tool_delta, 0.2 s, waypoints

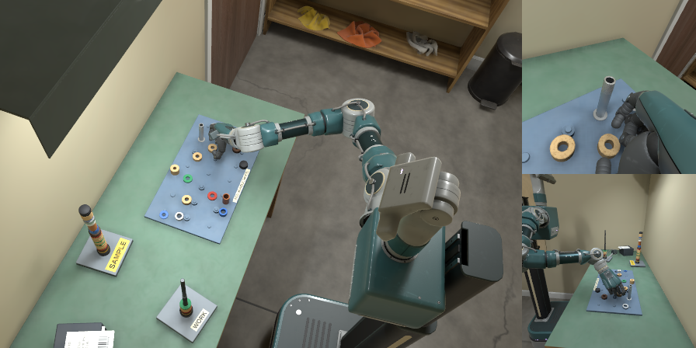R -35 1304 886, -39 92 -10, -25 0 97, 25, tips 17 20 107, 17 75 108, 6 44 74, -10 41 66, -21 39 59. Camera 1332, 8 85 52, 100 -10 0

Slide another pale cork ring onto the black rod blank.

R495505509500500500495t501505500i501494500m500500500r500500500l500500500
